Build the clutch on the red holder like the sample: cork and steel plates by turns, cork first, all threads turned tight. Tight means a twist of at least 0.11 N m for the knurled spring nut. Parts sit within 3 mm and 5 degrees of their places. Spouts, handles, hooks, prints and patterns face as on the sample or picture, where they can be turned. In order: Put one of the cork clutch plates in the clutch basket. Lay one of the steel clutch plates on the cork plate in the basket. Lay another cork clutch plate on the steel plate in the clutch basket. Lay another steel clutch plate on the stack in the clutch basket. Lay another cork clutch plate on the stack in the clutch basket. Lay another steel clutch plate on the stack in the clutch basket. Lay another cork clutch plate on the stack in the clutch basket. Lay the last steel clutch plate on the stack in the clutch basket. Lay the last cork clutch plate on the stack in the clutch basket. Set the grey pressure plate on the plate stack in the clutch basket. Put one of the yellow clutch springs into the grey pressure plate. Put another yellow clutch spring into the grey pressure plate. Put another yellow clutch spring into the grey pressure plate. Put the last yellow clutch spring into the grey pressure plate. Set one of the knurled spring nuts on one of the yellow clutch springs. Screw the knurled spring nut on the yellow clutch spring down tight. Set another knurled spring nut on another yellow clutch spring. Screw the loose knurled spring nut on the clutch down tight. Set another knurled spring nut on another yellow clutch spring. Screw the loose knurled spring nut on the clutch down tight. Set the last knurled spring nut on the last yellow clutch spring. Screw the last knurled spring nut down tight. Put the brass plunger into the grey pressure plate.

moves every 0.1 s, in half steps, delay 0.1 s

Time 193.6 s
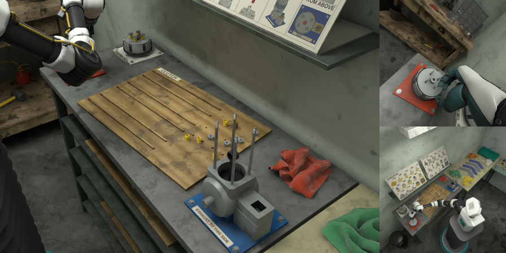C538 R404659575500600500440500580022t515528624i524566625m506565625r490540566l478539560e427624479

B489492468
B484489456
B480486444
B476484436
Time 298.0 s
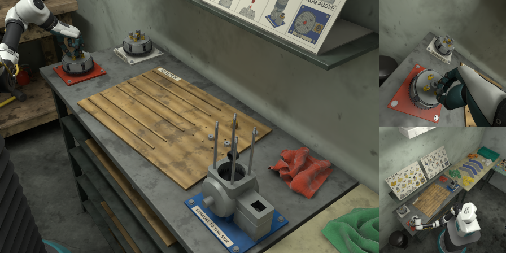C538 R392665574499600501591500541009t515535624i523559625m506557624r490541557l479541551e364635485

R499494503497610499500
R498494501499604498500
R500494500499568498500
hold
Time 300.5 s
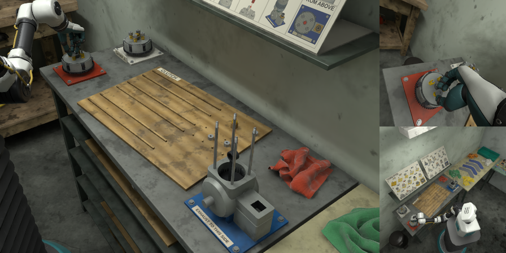C538 R392663574501600500509500600018t515530624i524563625m506563625r490541562l479539557e384641476

R499496498500390500500r500500502l500500502
R499496498498390501500r500500502
R497496499498390501500
R497496499498390501500r500499501
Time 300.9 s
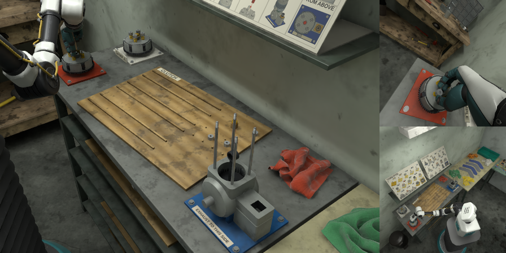C538 R392663574501600500436501577018t515530624i524563625m506564625r490541565l479539560e399633484

R499496498498394501500r500499501
R499500498499418503500
R499504498499444503500
R497504495500472500500
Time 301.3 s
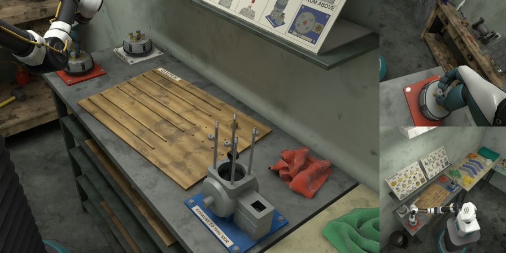C538 R392663575500600500403500526018t515530624i524563625m506564625r490540566l479539560e400625495

hold
hold
R497496499500500500500
R497496499
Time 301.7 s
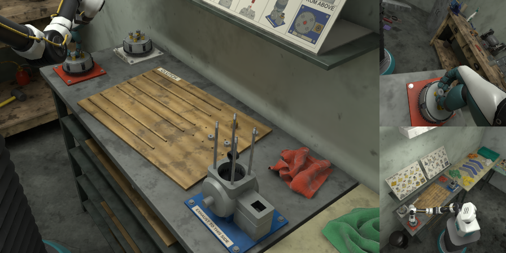C538 R392664574500600500401500513018t515530624i524563625m506564625r490540566l479539560e399622498

Rt500504500i500496500m500496500
R499496498500504500500
R499496498500512500500t500499500i500496500m500496500
R496496497500536500500t500502500i500501500m501500500
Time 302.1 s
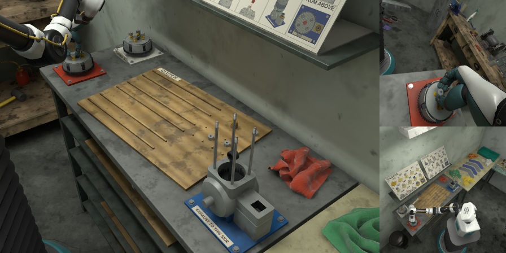C538 R393664575500600500401500515014t515532625i524560625m506560625r490540566l479539560e399623497

R496498497500564500500t501508498i499498499m500498499r500500499l500500499
R498498496500588500500t502516495i499495498m500495497r500500497l500500497
R498498496500604500500t502519493i499492497m499493496l501500497
R496496497500610500500t503517494m499494497r500500497
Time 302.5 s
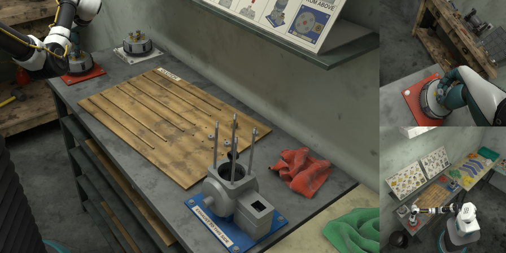C538 R393664574500600500415501552011t514533624i523560625m506559624r490540565l479539559e401630488

R496496500502612499500i498491498r500500497l501501498
R496496500502612499500m500494498l500500498
R496496500502610499500r500500497l500500498
R496496502500612500500i499492497r500500497l500500498
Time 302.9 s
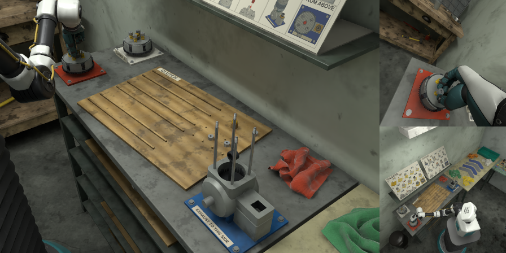C538 R393664574499600500486500599009t513535624i523559625m506558624r490540561l479540555e385641475

R496496502499610498500
R496496502499612498500r500501497l500501498
R496496502499610498500
R498496501499612498500
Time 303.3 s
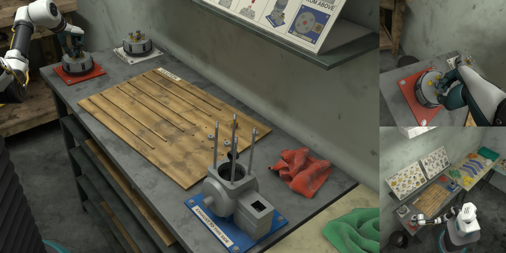C538 R392664574499600500552500585009t513535624i524558625m506558624r491540558l479540553e371640478

R498496501499610498500t505516494r499501499l500501498
R496496502499610498500
R498496501497612499500
R498496501497612499500r500502499
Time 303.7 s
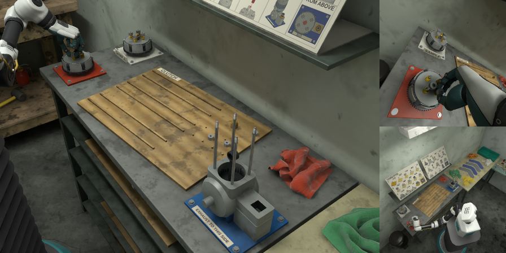C538 R392665574499600501597500523009t513534623i524558625m506558624r490542557l478541551e363632489

R498494501497604499500
R500494500497568499500
R499494498
R499494498500506500500t506516495i498492497
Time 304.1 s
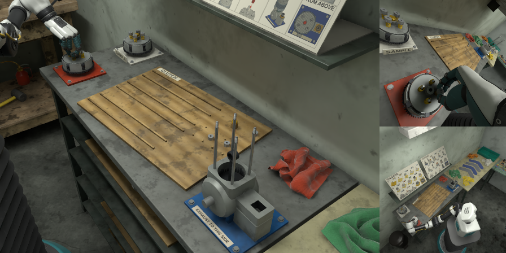C538 R392665574500600500590500457008t513535623i524558625m506558624r490543556l478542551e364618505

hold
hold
R500494500500496500500t504512497i498494498m500495498
R500494500500490500500t501504499i499498499m500499499
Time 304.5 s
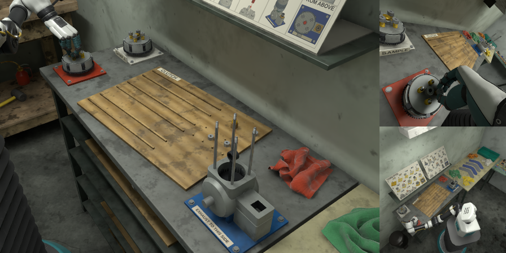C538 R392665574500600500589500455009t514535624i524558625m506558624r490543556l478541551e364617506

R499490498500476500500t500499500i500501500m500501500
R497488499500462500500t500498499i501503500m500503500
R497490499500434500500
R497494499500410500500
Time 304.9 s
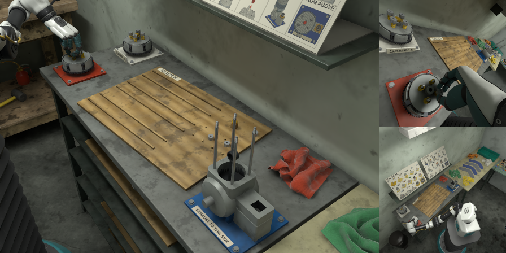C538 R392664574500600500595500469013t513532624i524560625m506560624r490543556l478541551e363621502

R498496496500400500500
R498496496502398499500
R498498496502396499500m500501500
R498498496499396498500t501499501i500501500r500499502l500499501
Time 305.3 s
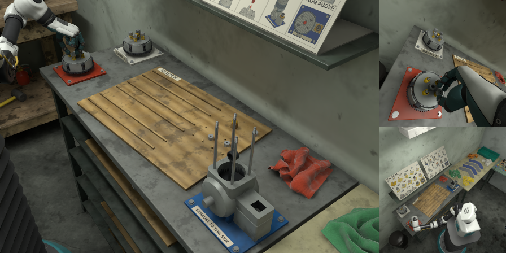C538 R392663575499600500594501535015t513532623i524562625m506561624r490543556l478541551e363634488

R499496498499396498500m500502501r500496504l500498505
R499496498502396499500r500497503
R499498498500396500500r500498503l501499504
R498498496500396500500r500500501
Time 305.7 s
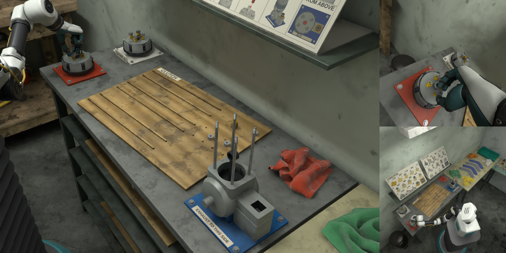C538 R392663574500600500537500593017t514531624i524563625m506563625r490540559l478539555e376641477

R497496499500396500500r500500502l501500502
R497496499500396500500
R497496499498396501500r500500502l500500501
R499498498498396501500
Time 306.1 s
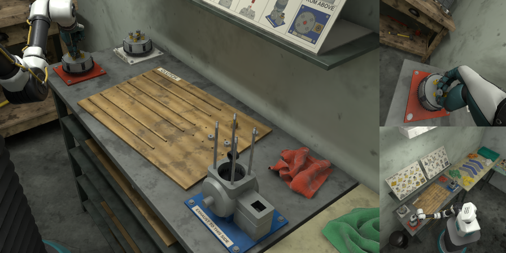C538 R392663575501600501473500596017t514530624i524563625m506563625r490540561l479539557e390639477

R499498498499396503500r500501501
R499498498499402503500
R499500498498422501500
R499504498498448501500
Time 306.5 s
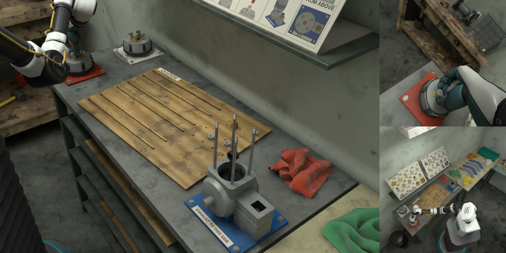C538 R392664574501600501416500554017t515530624i524563625m506563625r490541563l478539557e400630487

R498504496498472501500
hold
hold
hold
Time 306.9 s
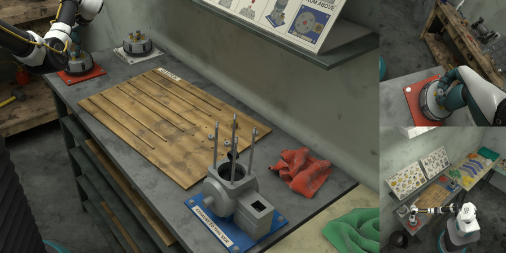C538 R392665575500600500405500531017t515530624i524563625m506563625r490541563l478539557e400626493

Rt500504500i499496500m500495500r500499503l501500503
hold
Rt500504500m500495500
Rt500499500i500496500m500495500r500500501
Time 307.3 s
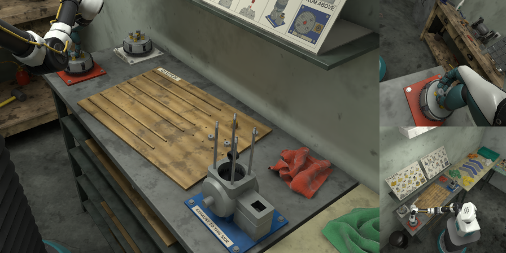C538 R393665574500600500405500532013t515532624i524560625m506560625r490540565l479539559e400626493

Rt500501500i500501500m500499500
Rt501512497i499496499m500496498r500501499l500500499
Rt503523492i498492497m499492495r500500497l500500497
Ri498491497
Ri499490497m500491496r500500497
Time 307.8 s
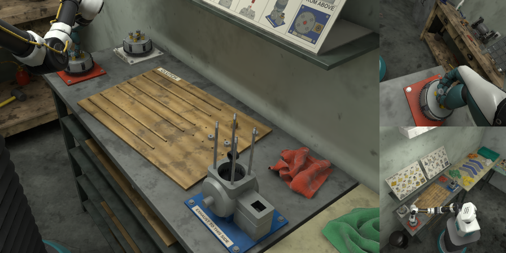C538 R393665574500600500405500532009t515534624i523559625m506557625r490540564l479539558e400626493

Rt502521492i498489496m500490496r500500497l501500497
hold
Rt502522491m499490495r500500497
R496496497500504500500t502525489i498488495m499489494r500500497l500500498
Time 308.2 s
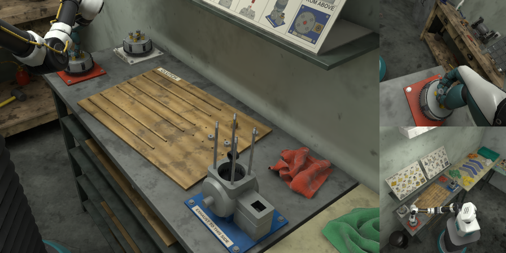C538 R393665574500600500405500532008t515534624i523558625m506556625r491540561l479539555e400626493

R497496499500524500500t503528488i498487495m500488494l500500498
R497496499502548499500r499501498l500500498
R497496499502562499500l500501498
R496496497500562500500
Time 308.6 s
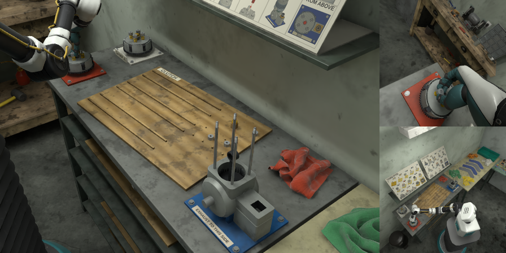C538 R393665574500600500415500552008t514534624i524557625m507557625r490540558l479539553e401629489

R496496497500556500500r500501499
R497496499500552500500
R497496499500548500500t506528488i497489495m498487493r500501499l500501499
R497496499502546499500
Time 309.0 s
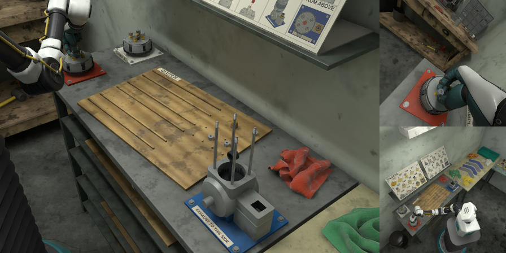C538 R392665574500600500445500583008t512534624i524557625m507557625r490541557l478541552e397636480

R497496499502546499500
R497496499500546500500t507528488r500502499
R497496499500548500500
R497496499499548498500
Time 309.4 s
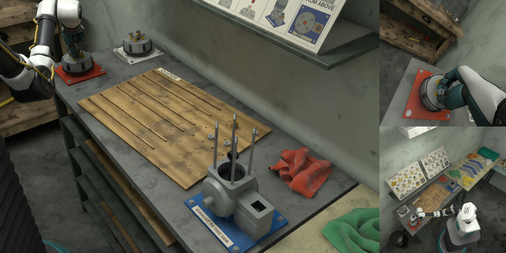C538 R392665574499600500471500596008t513534624i523557625m507557625r490543556l478541551e393639477

R497496499499548498500
R497496499500544500500
R497496499502528499500
Rt510528489m498486493
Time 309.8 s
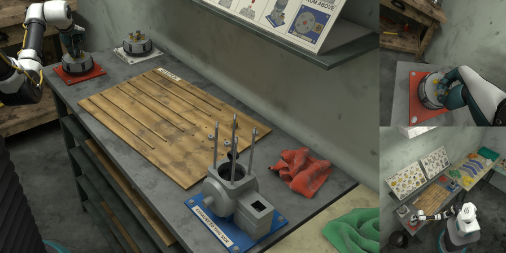C538 R392665574499600500502500600008t511535624i523557624m507558625r490543556l478541551e384641475

hold
hold
hold
R500496500499520498500
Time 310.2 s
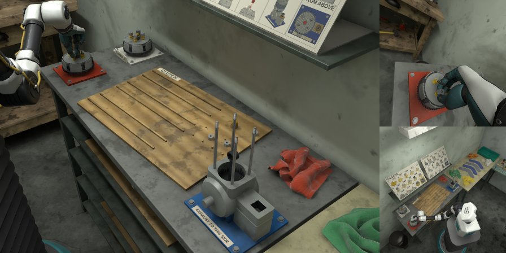C538 R392665574500600501504499600007t512535624i523557624m504557625r490543556l478541551e383641475

R500496500500536500500
R498496501500530500500
hold
Rt511528488m501487493
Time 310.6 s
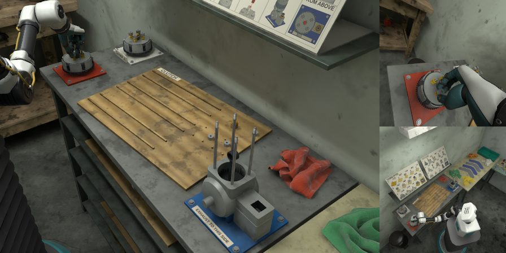C538 R392665574500600500521500598007t512535624i523557624m504557625r490543556l478541551e378641475

hold
R500496500500504500500
R500496500500520500500
R498496501500534500500
R497496499499528498500
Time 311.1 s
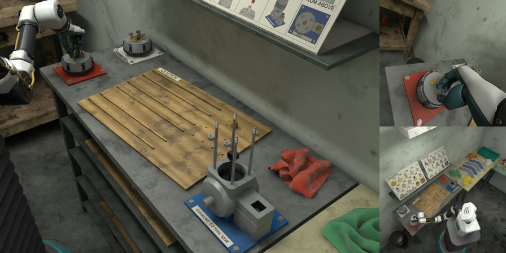C538 R392665574500600500530500595008t512535624i523557624m505557625r490543556l478541551e375641476

hold
hold
hold
R500498500500542500500
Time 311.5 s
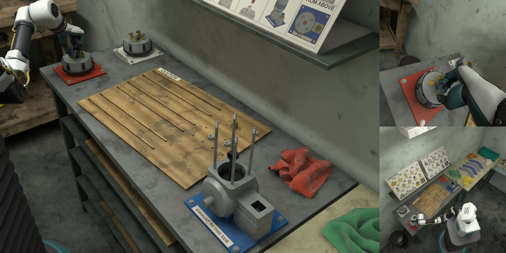C538 R392665574500600500538500593008t512535624i523557624m505557625r490543556l478541551e374641476

R500498500500576500500t512528488m500486493
R497496499502562499500
hold
R496496502500506500500t515528487i498487495
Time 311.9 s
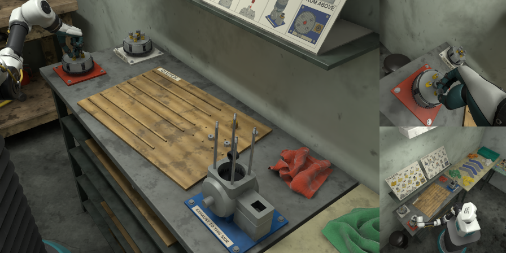C538 R393665574500600500567500574006t511535624i523558625m506556625r490543556l478541551e368639479

hold
hold
R496496502500520500500
R496496502500536500500
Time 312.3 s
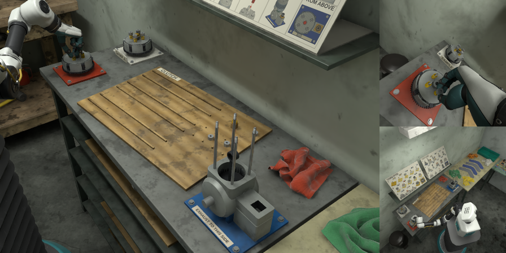C538 R393665574500600500569500572006t511536623i525558625m507556625r490543556l478541551e367639480

R495496503500530500500t516527488i496487495
hold
Rt518527488i496486495m498487493
hold
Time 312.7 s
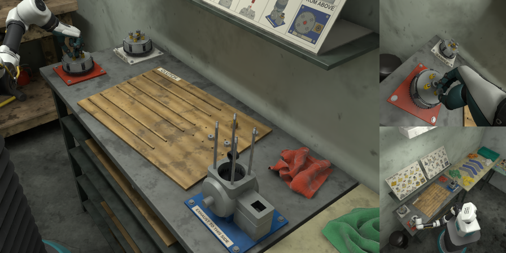C538 R393665574501600500580500560006t510536623i524558625m507556625r490543556l478541551e365637482

R496496502501504502500
R497496504501522502500t518527487m501490494
R497496504500536500500
R496496502500528500500
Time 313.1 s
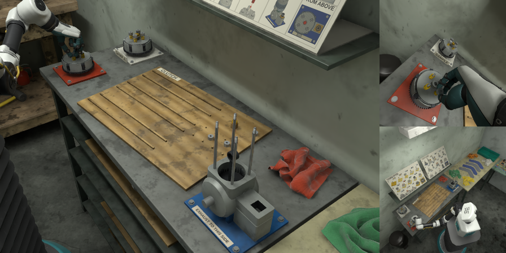C538 R393665574500600500583500556005t510536623i524558625m505554624r490543556l478541551e365637483

R495496504i496484493
hold
R495496504502502499500
hold
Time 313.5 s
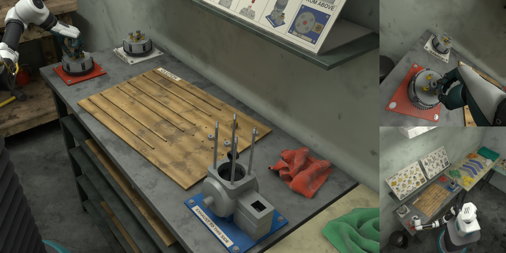C538 R393665574500600500589500546005t511536623i525558625m507555624r490543556l478541551e364636485

hold
R495496504501520502500
R495496504501536502500
R495496504501530502500
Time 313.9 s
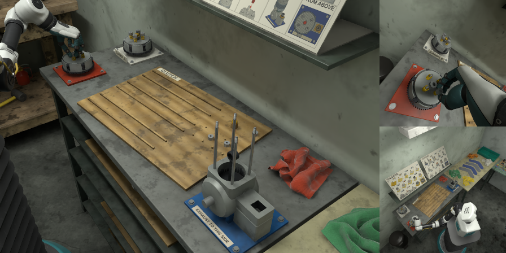C538 R393665574501600500591499541005t511536623i525558625m507555624r490543556l478541551e364635485

R495496504500514500500
hold
hold
R495496504501520502500
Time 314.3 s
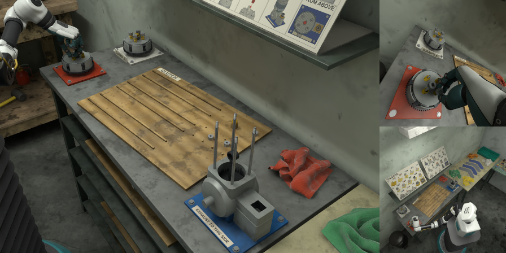C538 R393665574501600500596499529005t511536623i525558625m507555624r490543556l478541551e363633488

R495496504501538502500
R496496506501530502500
R495496504501514502500i495482492m498488495
hold
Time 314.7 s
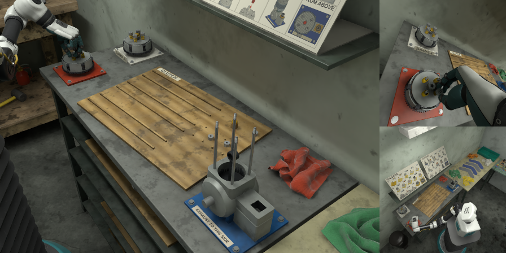C538 R393665574501600499599499513005t509537623i525558625m507555624r490543556l478541551e363631492

hold
R496496506502520499500i498482492m501498499
R496496506502536499500m501502501
R496494506500530500500
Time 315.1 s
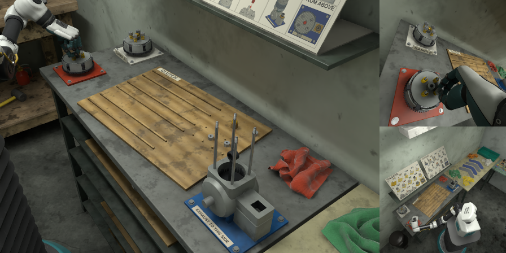C538 R393665573501600500600499507001t509537623i522559625m505547621r490543556l478541551e363630493

Rt508524490i498486494m500496497
hold
hold
Rt510523491i498485495m500493497
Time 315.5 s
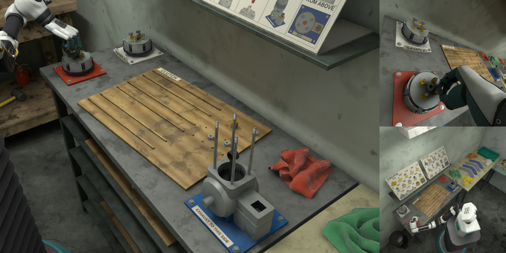C538 R392665573501600499600499494000t507541622i523559625m506550622r490543556l478541551e362627496

Rt510515495i498490497m500498499r500499502l500499501
Rt509499501i499498499m500507502r500497506l501498505
Rt508488503i500505500m501513503r500497509
Rt509487503i500505500m500515503
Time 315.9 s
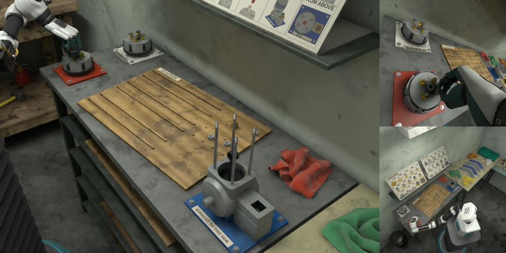C538 R392665573501600499600499494003t507539622i524560625m506554623r490541561l479539555e362627496

Rt511487503i500505500m500513503l500500502
Rt509492501i499502500m500505501r500500502l500500502
Rt502498500m500501500
Rt498502500m500498500l500500502
